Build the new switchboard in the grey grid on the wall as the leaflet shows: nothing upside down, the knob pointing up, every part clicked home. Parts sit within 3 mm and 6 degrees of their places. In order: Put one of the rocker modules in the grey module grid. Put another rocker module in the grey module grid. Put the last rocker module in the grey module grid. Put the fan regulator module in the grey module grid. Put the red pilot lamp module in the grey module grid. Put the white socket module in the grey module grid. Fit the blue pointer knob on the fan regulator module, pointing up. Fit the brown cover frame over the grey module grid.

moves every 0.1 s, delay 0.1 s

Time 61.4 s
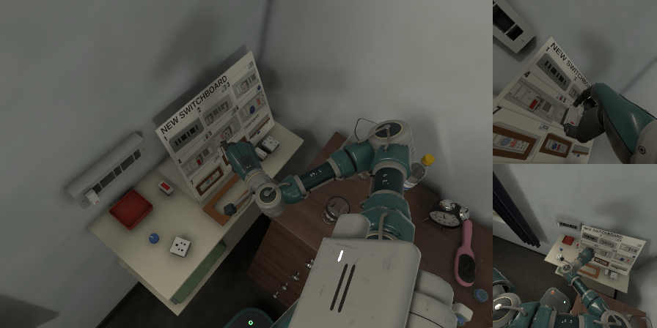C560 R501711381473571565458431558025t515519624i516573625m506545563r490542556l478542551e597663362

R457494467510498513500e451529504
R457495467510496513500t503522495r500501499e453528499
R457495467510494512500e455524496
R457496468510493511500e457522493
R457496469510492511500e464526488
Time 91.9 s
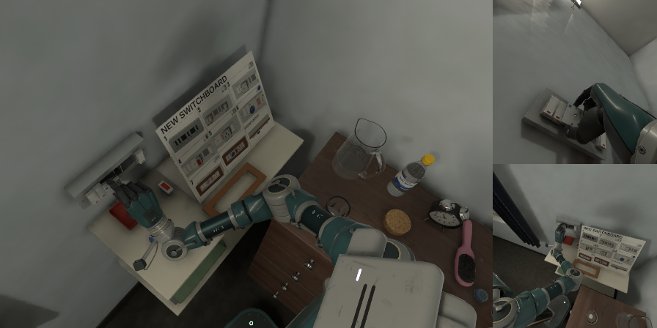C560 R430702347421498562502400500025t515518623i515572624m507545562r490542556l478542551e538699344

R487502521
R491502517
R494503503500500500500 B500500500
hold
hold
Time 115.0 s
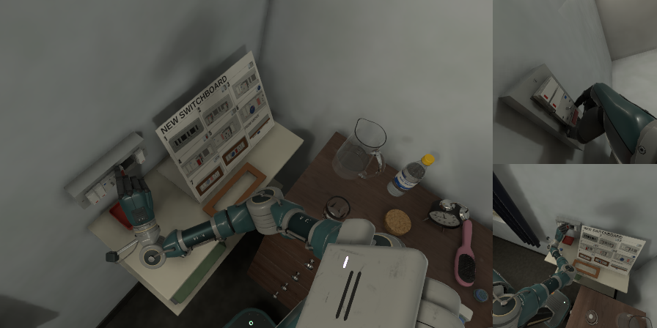C560 R432702356455500589501400501025t513518624i514572625m507545563r490543556l478541551e530702335

R498500501
R503500497
R503500496
R502499496
hold
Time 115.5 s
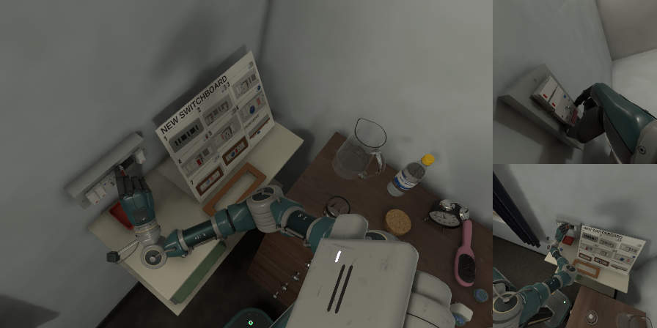C560 R433702356455501589501400501025t514519624i516572626m507545563r490543556l478541551e531702336

hold
R502499496t501511498i501488497
R503499494t499500500i499500500
R506500491500500499500t500499500i500501500
R511500487498499497500t499499500i500502500e509500506
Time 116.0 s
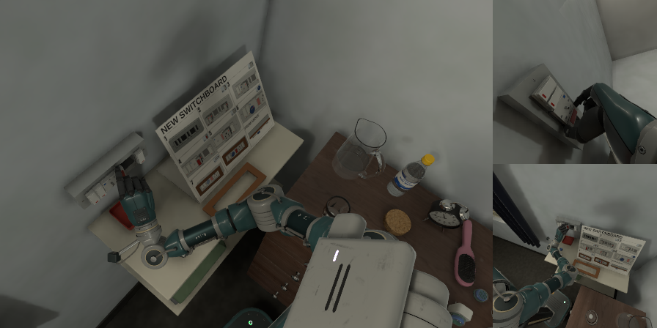C560 R433702355455501589501400501027t515517624i515574626m507545563r490543556l478541551e532703336

R516500485494497494500t500498500i501502500
R517501486491495490500t500495500i500506500m500499504r500499502l500499502
R518503485489494488500t500490500i499511500m500498507r500500504l500498505
R518504484489494488500t500493500m500499508r500499504l500499504
R518505483489493488500m499500506r500498506
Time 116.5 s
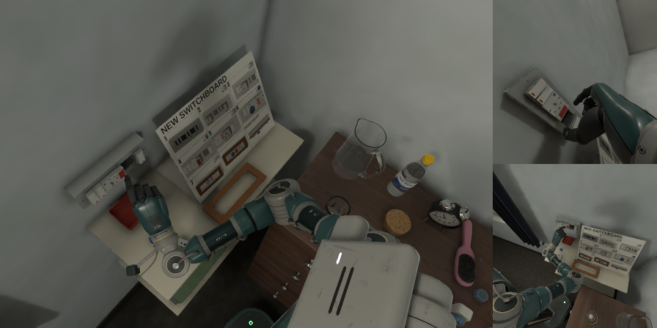C560 R442704348450521584484402515037t515511624i515582626m507543568r490543559l478540554e543703341

R517506483489493487500m499500505r500498505l501500502e523496510
R517507483488493487500r500499504e520495509
R516508484488494487500m500500502r500500502l500500502
R515509484488494487500r500500502l500500502
R515509485489493488500
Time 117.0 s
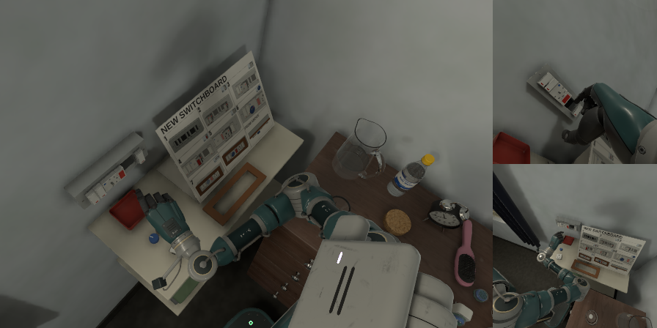C560 R452710339449550570458415531041t515508624i515586626m506543574r490541565l478540557e555702346

R515510485489493488500
R515512485488493487500l500500501e513493507
R514512485488493487500e511492508
R513513486488494487500e511492507
R512514487489494487500l501499501
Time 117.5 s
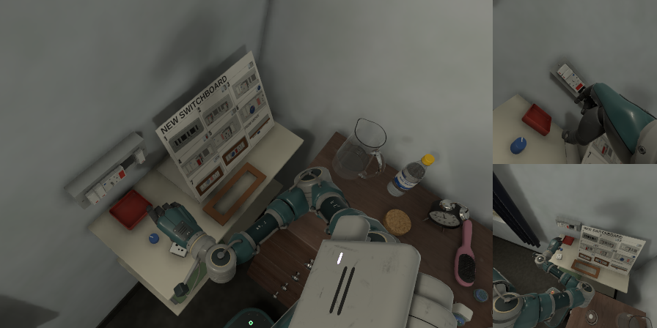C560 R460717331456574550435435540042t515508624i515586626m506543574r490541566l478540559e563699349

R511515487489493487500
R511516487488493487500
R511517489488493487500
R509518490488493487500
R508519491488494487500e503490508
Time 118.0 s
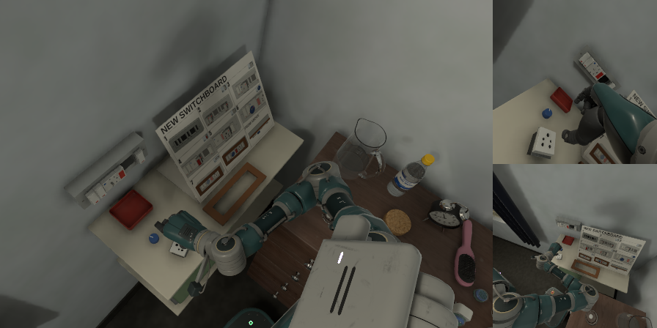C560 R467726325472592528417462541042t515508624i515586626m506543574r490541566l479539560e567696352

R506520492488494487500e501489508
R504519494488493487500e500489508
R502516497488493488500e498488508
R500512499489494489500
R499507499492496492500
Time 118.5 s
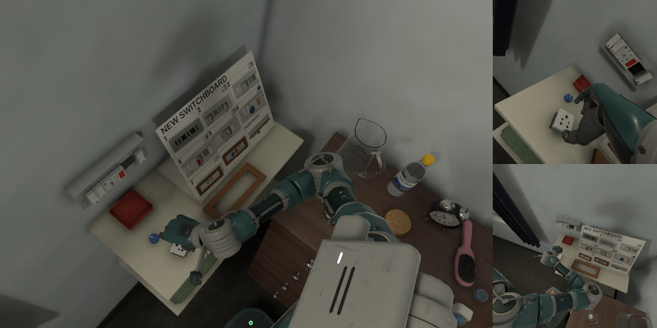C560 R471737322493600506407492535042t515508624i515586626m506543574r490541566l479539560e567691356

R499504498496498495500
hold
R500501498
R500501499500500500500
hold
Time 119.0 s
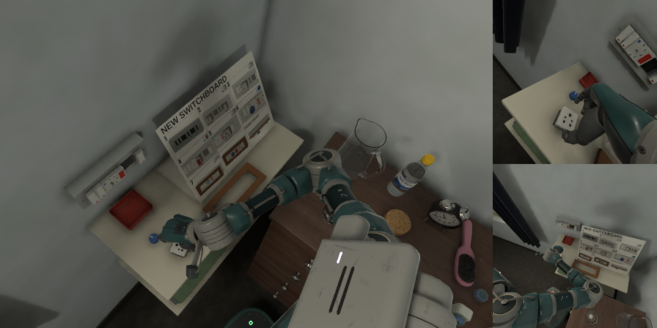C560 R471738321500600500405499533042t515508624i515586626m506543574r490541566l479539560e566689357

hold
hold
R502504499500499500500t500503500i500496500
R503509499500498499500t501506500r500500499l500500499
R503511499t500502500i500499500r500499500
R500510498t500502500i500497500
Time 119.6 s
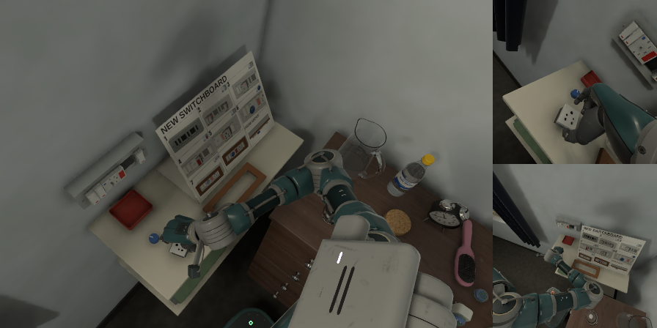C560 R472741322501600500405500531036t515512624i515582626m506543574r490540566l479539559e567689357

R500507498t501510499i501489499m500500498r500500498l500501499
R500504498t500504500i500496500m501500500r500501500l500501500
R500502499t500498500i500503500m500500501l500500501
Rt500494500m500500501r500500501
hold
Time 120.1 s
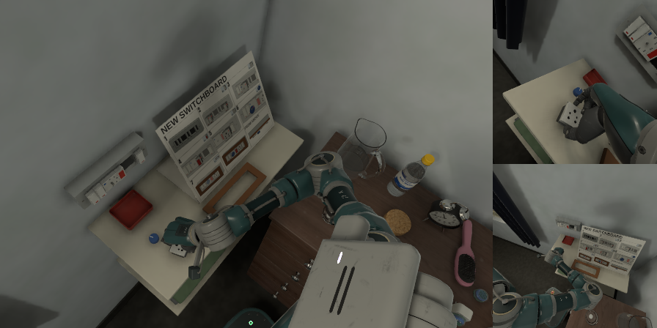C560 R472744322500600500405500531032t515515624i515580626m506543574r490541566l479539559e567690356

Rt500498500
Rt500504500i500497500
Rt500510500i500491500
R499499499500500501500t500513500i500488500
Rt500511500i500488500
R499500499t500501500i500496499
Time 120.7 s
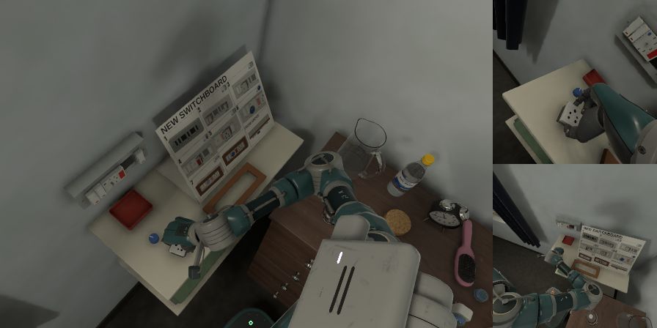C560 R471744322500600500405500531025t515519624i515575626m506543574r490540566l479539560e567690356

Rt501509498i502488497m500500498r500500498l500500498
Rt502518496i503481495m500500497r500500497l501500497
Rt502522495i503479495m500500497
R500499498t501523495i502479495m500500497r500500497l501501497
R500497498m500500497r500500497
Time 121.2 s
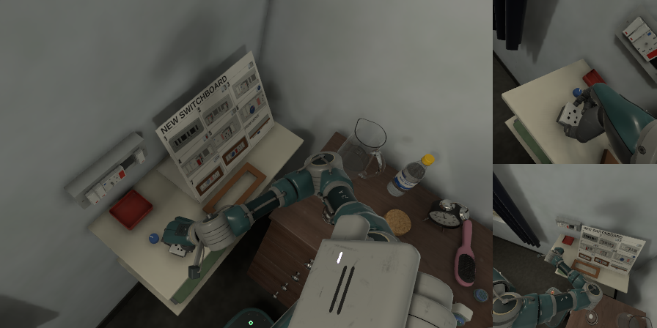C560 R471744322500600500405500531024t515519624i516573625m506543571r490540563l479539557e567690356

R500494499501501501500t502522495m500500497l500500498
R500489499503502505500m500500497r500500497l500500498
R501485499506502510500
R500481501508502514500i503478495m500500497r500501497l500501498
R500478503509503515500e516501497
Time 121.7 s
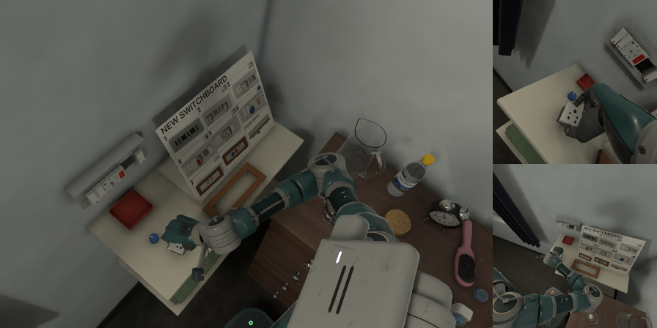C560 R471739322489599505406488533024t515520624i515573625m506544567r490540559l479540554e570691356

R498476505509503516500m500500497l500501498
R496476507509503516500i502478494m500501498r499501498
R495477509509503516500
R495479510509503516500
R494480512509503516500m500501499r500502499l500501499
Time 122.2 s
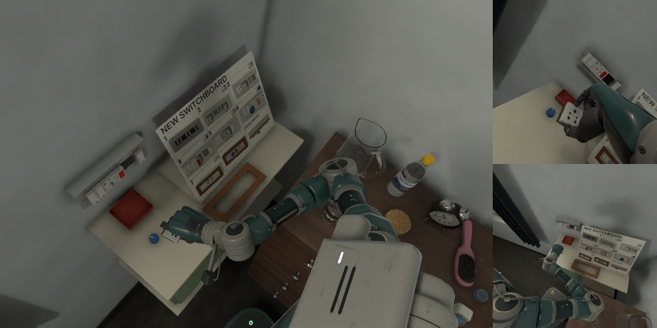C560 R468726327461590521417456534025t515519624i515573625m506544563r490542556l478541551e578693354

R493481512510504516500e508504495
R492482513510504516500e506505495
R491483514509503516500
R491484515509503516500
R491485515509503516500
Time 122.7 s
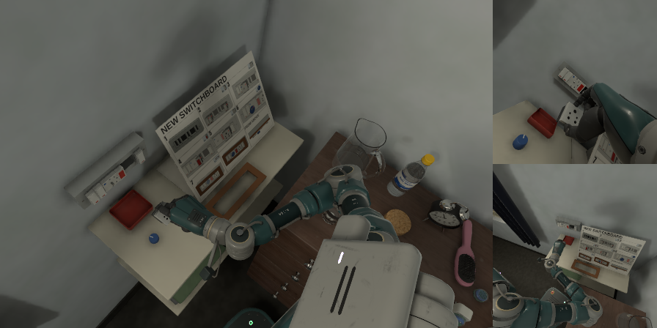C560 R463715336439570537436429530025t515519624i515573625m506545562r490543556l478542550e582696350

R490485515509503516500
R489487516510503516500
R488488517510503516500
R487489517509503516500e488507497
R487490517509504516500e484506498
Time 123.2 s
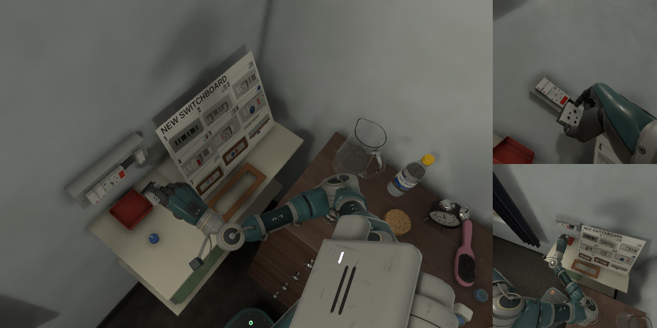C560 R456707346425542550462410520025t515519624i515573625m506545562r490543556l478542550e581701346

R486492516509504516500
R487494514509503516500
R488496512509503515500
R490498510509503514500
R491499507507502512500
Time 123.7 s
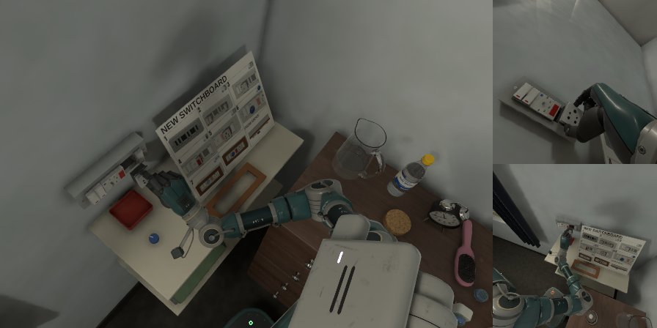C560 R449703355420511559491401506025t515519624i515573625m506545562r490543556l478542550e570705344

R494500503504501507500
R497500501502501503500
hold
R499499499
hold
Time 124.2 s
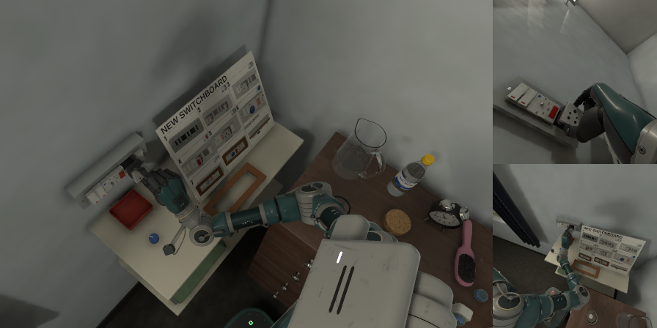C560 R447702357421500561501400501025t515519624i515573625m506545562r490543556l478542550e564706342

hold
Rt500522494
hold
hold
R498501500501501499500
R496501501
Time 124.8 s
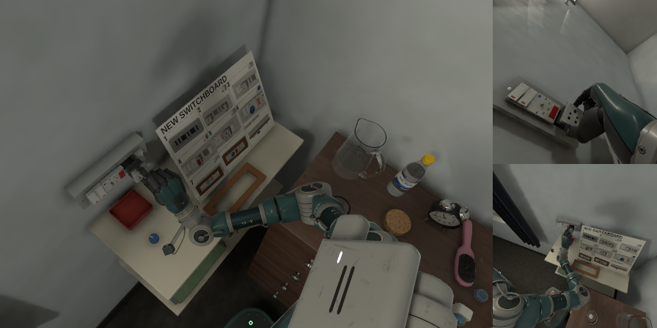C560 R446702357421500561501400501025t514519624i515573625m506545562r490543556l478542550e564706342

R494500502501501499500
R493500504
R493500504t502522495
R494499503
R495499502
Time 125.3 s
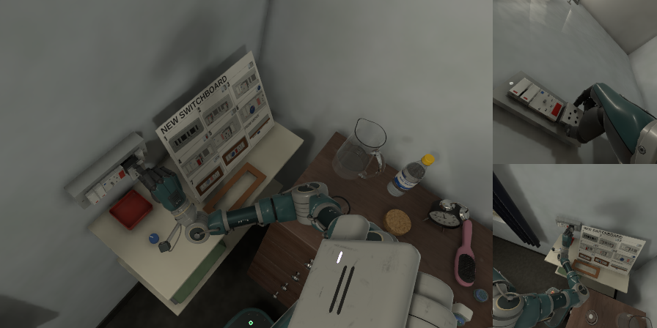C560 R443703359422500562500400500025t514519624i515573625m506545562r490543556l478542550e561706342

R495500502
R497500501
hold
hold
hold
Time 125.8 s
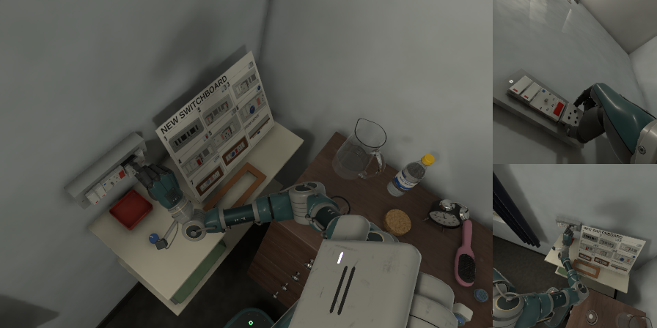C560 R442703361422500562500400500025t514519624i515573625m506545562r490543556l478542550e559706342

R498500499
R496500501
R494500503
R494500503
R493500504
R493500504
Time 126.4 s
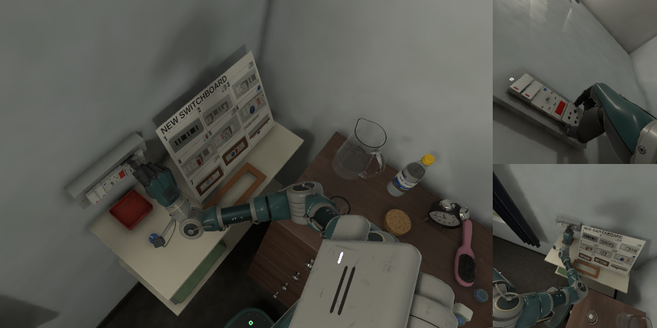C560 R440703362422500562500400500025t514520624i514573625m506545562r490543556l478542550e557706342

R493500504
R492500505
R492500505
R494500504
R499500500
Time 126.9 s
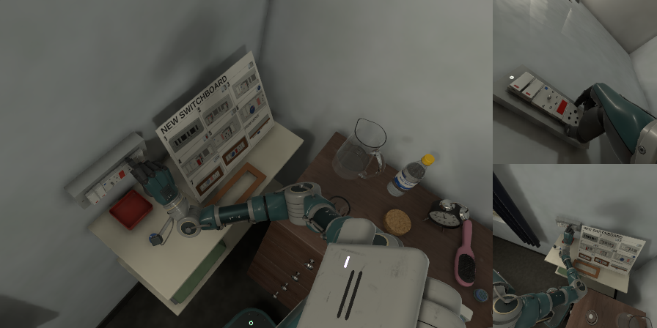C560 R438703363422499562500400499025t514519624i514573625m506545562r490543556l478542550e555706342

R504500496
R504500495
hold
hold
R503500495t502516497i503483496
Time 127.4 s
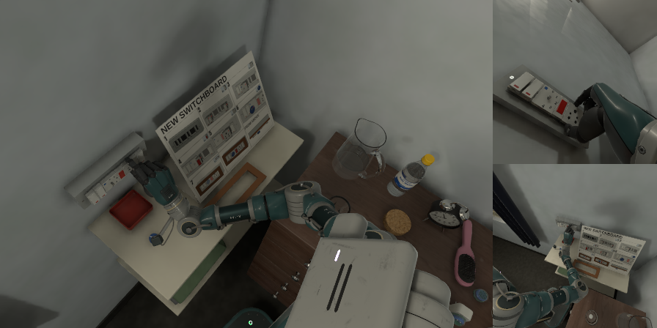C560 R439703363422500562500400500025t514520624i514573625m506545562r490543556l478542550e556706342

R504500494t501506499i501494499
R508500490500500498500t500499500i500501500
R512500486498499496500i499501500
R514502483495498492500t500498500i500501500
R513504483493498488500t500496500i500504500m500499504r500499502l500499501
R511506481491498486500m500499506r500498506l501498505e523496504
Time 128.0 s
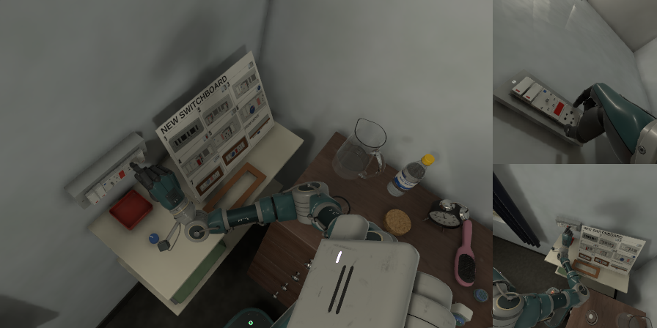C560 R443704358421507561493400503027t515519624i514575625m506545562r490543556l478542550e563706343

R509507480491497485500r500498504l500498504
R507509480491497484500m500500506r500497504l501498506
R507511481491497484500m500500505r500498504
R506512481490497484500m500499505l501500504
R504513481490497484500l500500502
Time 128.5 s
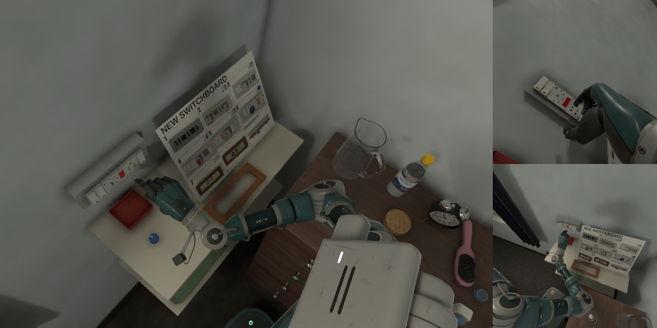C560 R449710349425539554465408518031t515516624i515578625m506544571r490539562l479539557e573705344

R502514482490497484500r500500502e500493507
R502515483491497484500l500500501e497491509
R501516485491497484500r500501501
R500517485490497484500r500501501
R500518485490497484500
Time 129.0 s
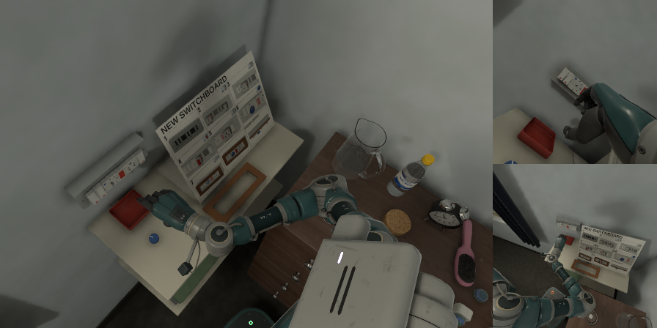C560 R451719340439568541439427529030t515515624i515578625m506543574r490539565l478539560e573702347

R499519486490497484500
R499519487490497484500
R498519488490497484500e483490510
R498520489490497484500
R498521491490498483500
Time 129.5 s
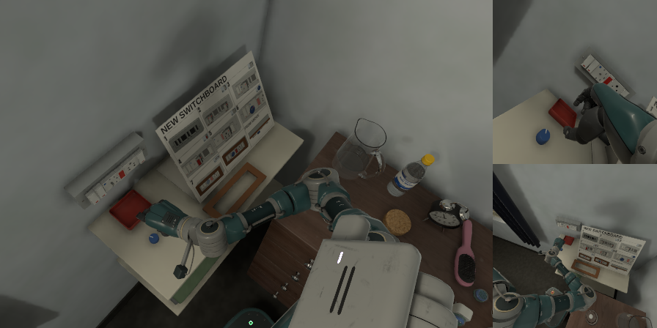C560 R451730332460589524419454536030t515515624i515578625m506543574r490540566l478539560e566699350

R497520493490497484500
R497519494490497484500
R497517496491497484500
R498513498491497485500
R499508499493498489500
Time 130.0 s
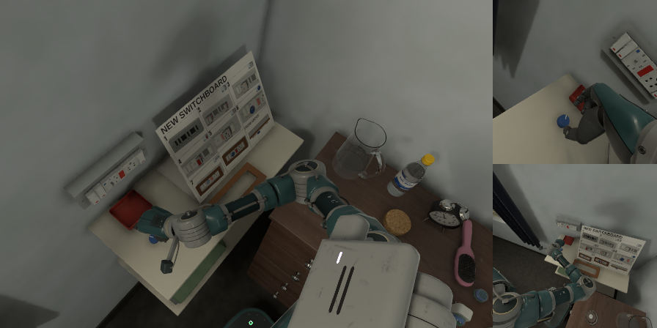C560 R451741329489599507408487536030t515515624i515578625m506543574r490540566l478539560e556694353

R499503499496499494500
R500501499
R500500498
Re498497501
hold
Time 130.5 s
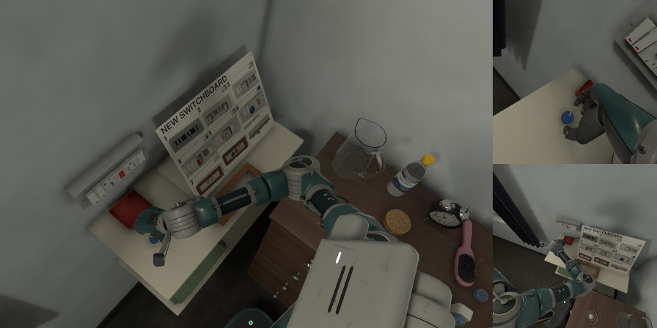C560 R451744329500600500406500534030t515515624i515578625m506543574r490540566l478539560e552692353

R499500499
hold
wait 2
R500504499500499499500t500505500i500495500
R500509500i501494500
R499511500501499500500t500501500i500498500
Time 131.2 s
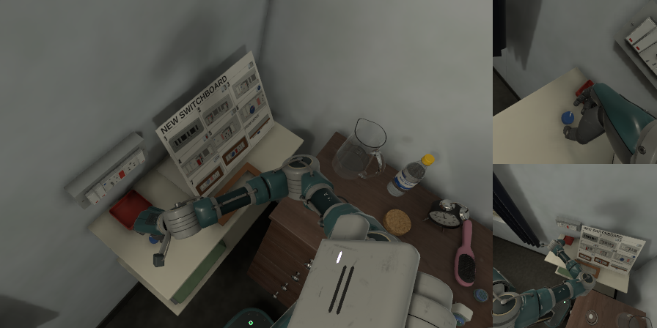C560 R451745329500600500406500534029t515516624i515577625m506543574r490540566l478539560e552692354

R500510499t500502500i500497500
R500507498t501510499i501489498m500500498r500500498l501500498
R500504498t500501500i500497500m500500501r499500500l501500500
Ri500502500r500500501
Rr500500501l500500501
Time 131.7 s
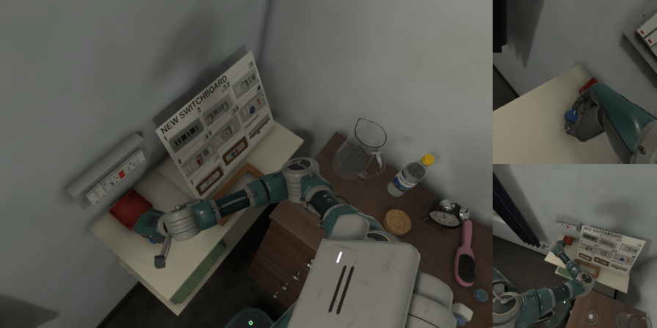C560 R451749329500600500406500533016t516524624i516567625m506543573r490540565l479539559e552693352

hold
hold
Rt500503500i500498500
Rt500508500i500492500
Rt500512500i500489500
Rt500511500i500489500
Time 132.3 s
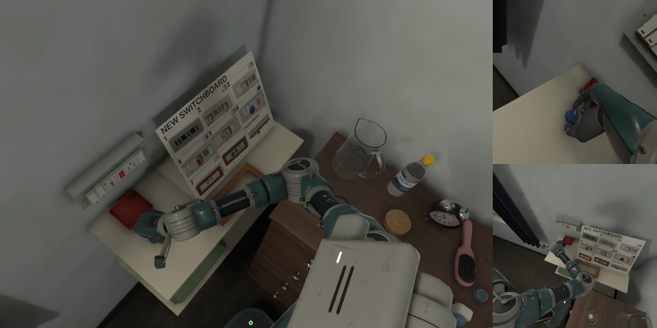C560 R451749329500600500406500533019t515523624i515571625m506543575r490540566l479539560e552693352

Rt500501499i500498499m500500499
R500500500t501506498i501493497m500500498r500500498l500500498
Rt501512496i502487495m500500497r500500497
Rt502514496i502487496m500500497r500500497l501500497
R500499498t501515496i502487496m500500497r500500497
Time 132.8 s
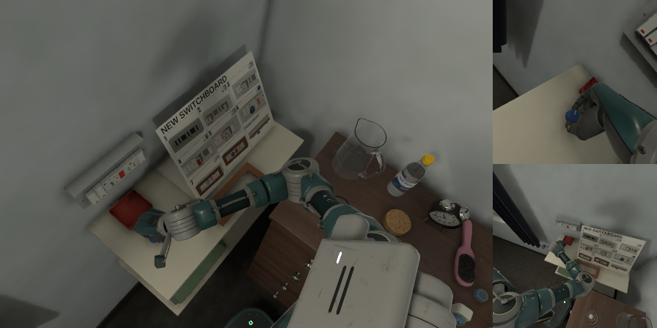C560 R451749329500600500406500533013t515527624i515565625m506543573r490540564l479539558e552693353

R500497498m500500497r500500497l501501497
R500495498501500501500i502486496m500500497r500500497
R500491498503501505500m500500497r500500497l500500498
R501488498505502510500m500500497r500501497l500500498
R502483498508503513500
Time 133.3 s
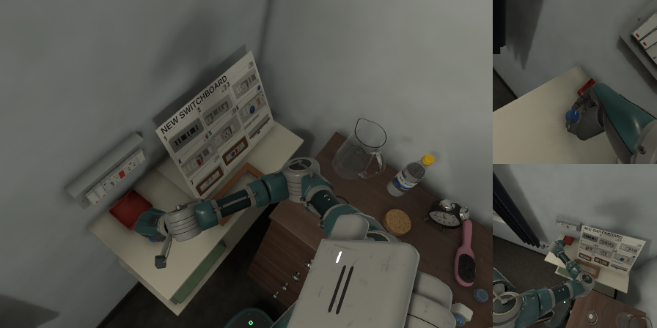C560 R451747329497600502406496534012t515527624i515565625m507543568r490540560l479540555e553694353

R502480498509503515500t502514496m500500497r500501498l500501498
R501478498509503516500e516507496
R500478499509503516500
R499478500509503516500m500501498r499501499l500501499
R499478500509504516500
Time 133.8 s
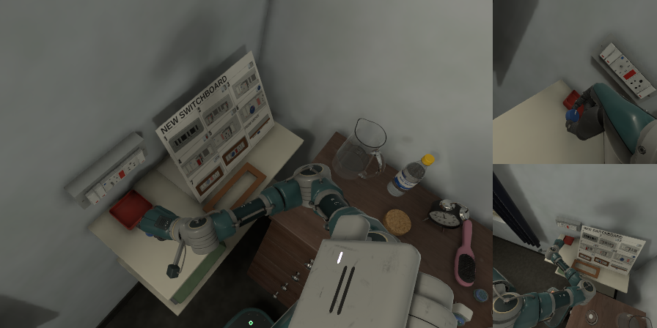C560 R451736330470594517413466536012t515528624i515565625m507543564r490541557l479541552e562698351

R499478501509504516500
R499479501509503516500m500501499r500502499
R498480502510503516500e508508492
R497480503510504516500
R495480503509503516500
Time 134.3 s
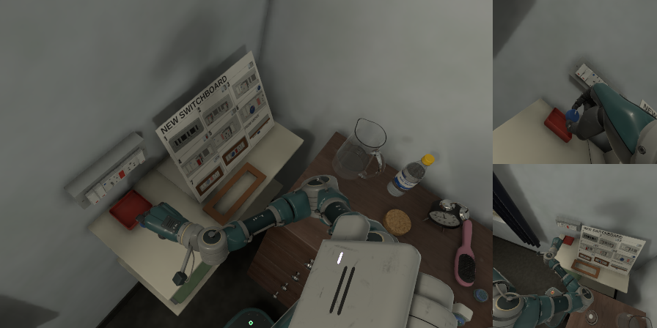C560 R449724332446577533430437533013t515528624i515565625m507545562r490543556l478542551e568703346

R495481503509503516500
R495481504509503516500
R494481505509504516500
R492482506510504516500
R491484507510503516500e490504496
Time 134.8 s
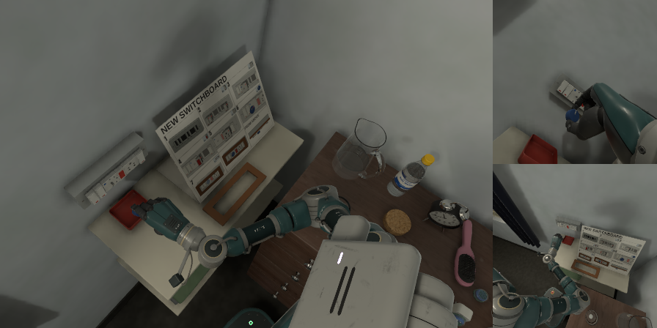C560 R446712335429552547455415526013t515528624i515565625m507545562r490543556l478542551e568708340

R490486507509503516500e487502497
R489487508509503516500
R489490508509503516500
R489494508509503516500
R490497506508503515500
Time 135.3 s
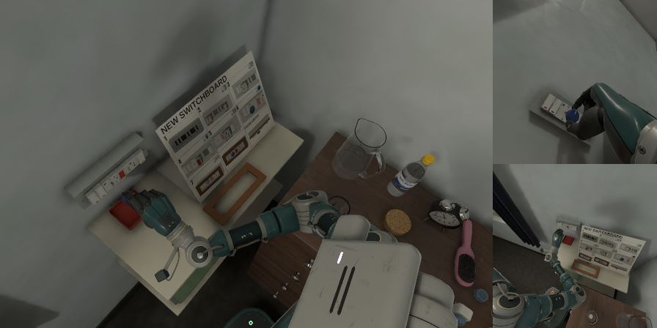C560 R440704340421521558484402513013t515528624i515565625m507545562r490543556l478542551e561710337

R492499504507503512500
R495500502504502507500
R497499501502501503500
hold
hold
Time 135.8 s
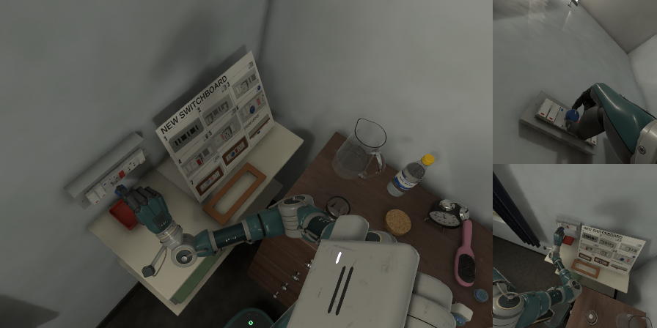C560 R436702343421500562502400504013t515528624i515565625m507545562r490543556l478542551e553711335

hold
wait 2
R495501501501499499500
R491502503502499498500
R491501504
R494500502501500500500
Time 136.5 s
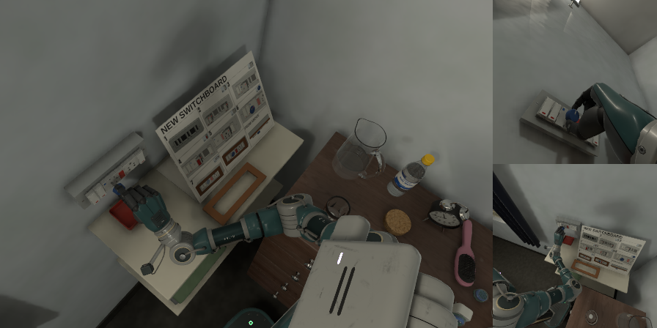C560 R434703345421500561501400502013t515528624i515565625m507545562r490543556l478542551e551711335

R496500502
R496499502
R496499502
R496500502
hold
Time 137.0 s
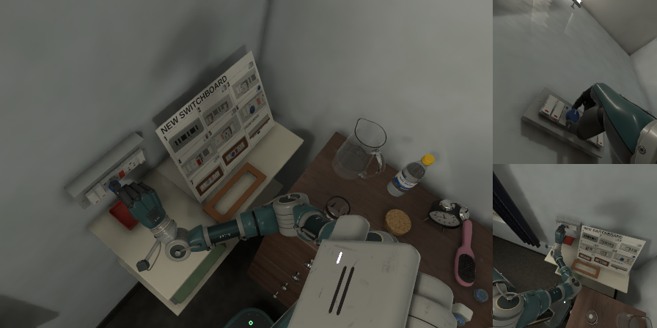C560 R431703347421500561501400501013t515528624i515565625m507545562r490543556l478542551e549710335

R499500498t500514496
R500500497
hold
hold
hold
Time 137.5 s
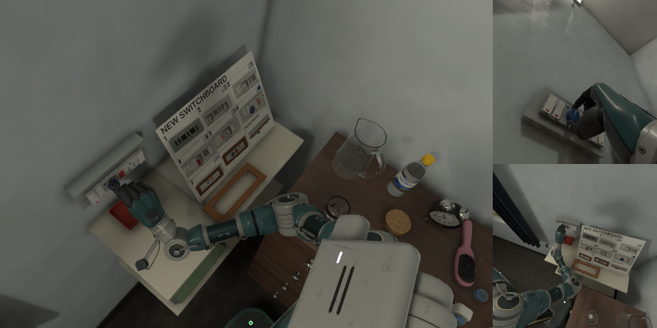C560 R431703347421500561501400501013t514528623i515565625m507545562r490543556l478542551e548710335

hold
R500500497
hold
hold
Rt503513497
hold
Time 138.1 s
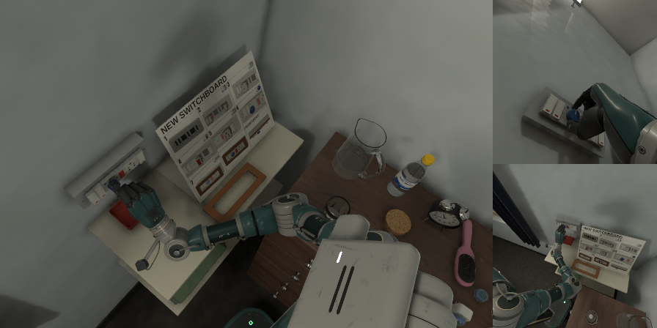C560 R431703347421500561501400501012t513528623i515565625m507545562r490543556l478542551e548710335

Rt503510498i502489498
Rt501503499i501496499
Rt499499500i500501500
hold
Rt500498500i500501500
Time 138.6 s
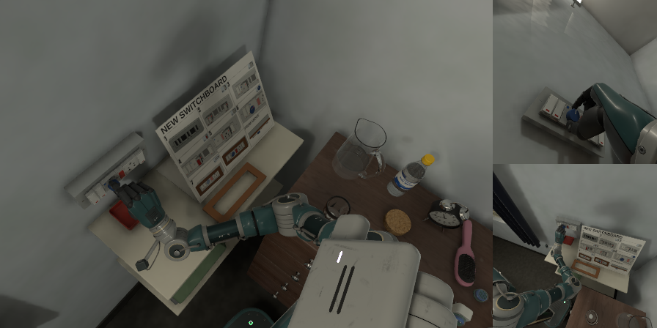C560 R431703347421500561501400501015t513527624i515567625m507545562r490543556l478542551e548710335

Rt500497500i500502500
Rt500496500i500504500
Rm500500501r500499501l500500501
Rt501497500i500503500m500499505r500498503
Rt502497501m500498507r500497504l501498505
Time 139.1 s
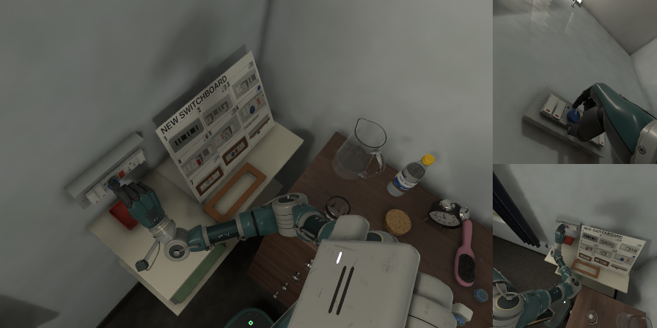C560 R431703347421500561501400501020t513523624i515571625m507545563r490543556l478542552e548710335

Ri500501500m500498507r500498506l500499503
R502500496i500501500m500500506
R505499494m500500505l501498503
R507497493r500500502l501498503
R508494493r500500502l501499504
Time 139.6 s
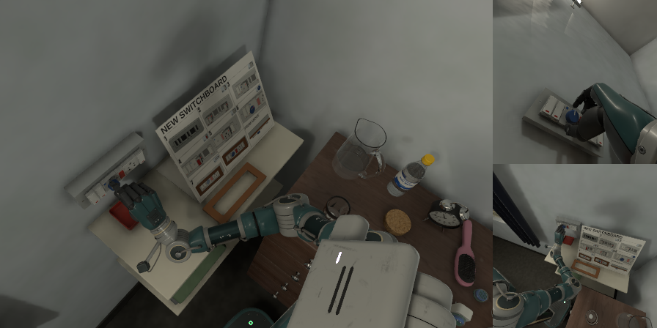C560 R432703345421500561501400501023t515520625i515573625m507543573r490540563l479539557e549710335

R507489496r500500502l500500502
R505484498r500500502
R501484501
R499487502
R496493503
